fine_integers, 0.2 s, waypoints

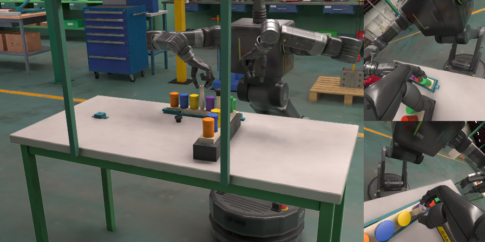R 399 -90 139, 0 0 -100, -74 68 0, 25, tips 15 27 124, 24 66 126, 6 67 125, -10 40 66, -21 39 59. L 376 159 202, 0 0 -100, 50 87 0, 60, tips 15 -9 125, 24 -84 125, 6 -84 125, -10 -40 66, -22 -39 59. Base. Camera 1934 921 632, -76 -56 -34, -58 81 -3
39946,-8970,13944,-12642,28759,27,2496,1495,2668,12434,2384,6632,12578,595,6696,12511,-1003,3998,6571,-2127,3905,5926,37555,15884,20190,8138,30301,-3,6014,1508,-882,12453,2414,-8427,12536,591,-8366,12477,-997,-4011,6614,-2158,-3915,5947,0,0,0

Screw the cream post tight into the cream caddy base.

39931,-8944,13932,-19418,24673,-49,2529,1473,2649,12435,2385,6626,12580,592,6702,12508,-1006,4003,6589,-2101,3905,5926,37544,15915,20193,8136,30297,-31,6043,1496,-912,12451,2411,-8447,12536,587,-8376,12475,-1004,-4042,6554,-2105,-3905,5960,-5,-4,1
